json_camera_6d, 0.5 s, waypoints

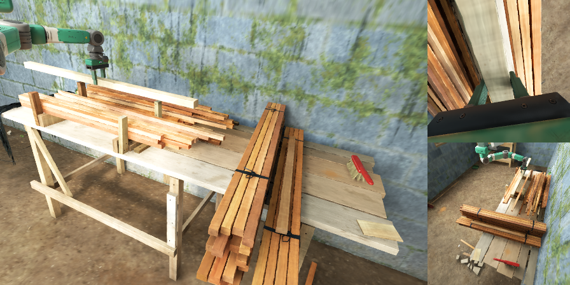R -626 -334 1352, -8 89 46, -41 38 -83, 45. Base. Camera 636, 8 -89 -45
{"arm": {"position": [-0.626, -0.334, 1.352], "rotation": [0.907, 0.257, -0.334, -0.413, 0.385, -0.825], "gripper": 0.045}, "base": [0.000, 0.000, 0.000]}

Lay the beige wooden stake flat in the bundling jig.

{"arm": {"position": [-0.634, -0.231, 1.408], "rotation": [0.907, 0.257, -0.334, -0.413, 0.385, -0.825], "gripper": 0.035}, "base": [0.000, 0.000, 0.000]}
